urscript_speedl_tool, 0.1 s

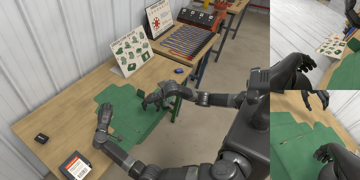R 100 901 723, 2 100 -1, -97 3 23, 62, tips 15 8 124, 21 85 126, 4 86 125, -12 85 122, -28 87 110. L -163 870 676, -12 63 77, -24 73 -64, 64, tips 15 -7 124, 21 -86 125, 4 -87 125, -12 -87 122, -28 -89 109. Base. Camera 1796, 0 71 71, 100 0 0

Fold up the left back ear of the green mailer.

speedl(in_tool([-0.010, 0.037, 0.200, -0.05, 0.05, 0.03]), a=5) # right
rq_move(90) # right
set_thumb([0.000, 0.000, 0.000]) # right
set_index([0.000, 0.000, 0.000]) # right
set_middle([0.000, 0.000, 0.000]) # right
set_ring([0.000, 0.000, 0.000]) # right
set_little([0.000, 0.000, 0.000]) # right
speedl(in_tool([0.010, 0.149, 0.092, 0.09, -0.09, -0.02]), a=5) # left
rq_move(84) # left
set_thumb([0.000, 0.000, 0.000]) # left
set_index([0.000, 0.000, 0.000]) # left
set_middle([0.000, 0.000, 0.000]) # left
set_ring([0.000, 0.000, 0.000]) # left
set_little([0.000, 0.000, 0.000]) # left
set_base([0.000, 0.000, 0.00])
